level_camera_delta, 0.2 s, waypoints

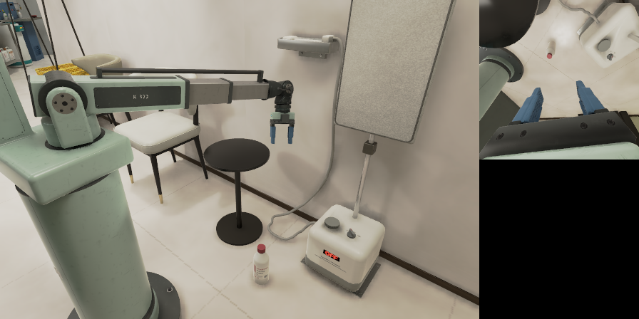R 165 559 1138, -4 93 -37, 99 10 14, 66. Camera 1231, -1 49 87, 100 3 0

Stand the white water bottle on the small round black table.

R491555485495509499500
